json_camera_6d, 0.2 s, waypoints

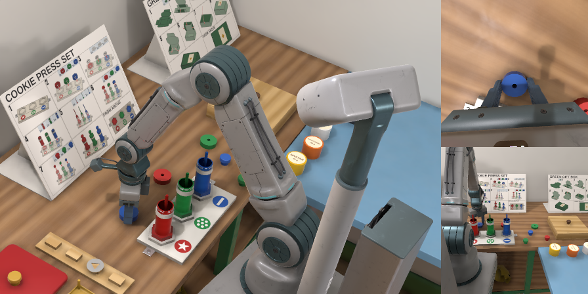R -231 162 1833, -14 74 65, -1 -66 75, 48. Base. Camera 1367, 13 -75 -65
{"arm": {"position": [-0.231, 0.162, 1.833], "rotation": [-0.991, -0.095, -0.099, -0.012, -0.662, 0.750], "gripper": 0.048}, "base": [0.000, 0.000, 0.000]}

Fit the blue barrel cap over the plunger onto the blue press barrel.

{"arm": {"position": [-0.224, 0.133, 1.822], "rotation": [-0.988, -0.056, -0.143, -0.069, -0.666, 0.743], "gripper": 0.042}, "base": [0.000, 0.000, 0.000]}
